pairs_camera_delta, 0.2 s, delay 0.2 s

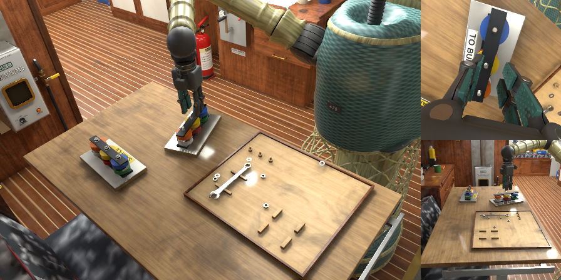R -58 -109 1194, 10 74 66, 90 22 -38, 34. Camera 1653, -9 -76 -64

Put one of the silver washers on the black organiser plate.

position x=+72 y=+31 z=-50 rotation rx=+14.4 ry=+20.9 rz=+5.8
